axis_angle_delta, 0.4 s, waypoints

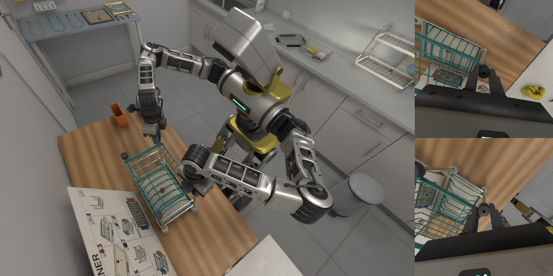R 435 -114 219, 0 0 -100, -69 -72 0, 24. L 437 156 219, 0 0 -100, -20 98 0, 23. Base. Camera 590 359 852, -41 -45 -79, -80 60 7

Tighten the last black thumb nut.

right position: 0.0 0.1 0.0; rotation: 0.00 0.00 -1.00 51.7; gripper: 0.0
left position: -0.1 0.0 0.0; rotation: 0.00 0.00 -1.00 51.8; gripper: 0.0
base: 0.0 0.0 0.0
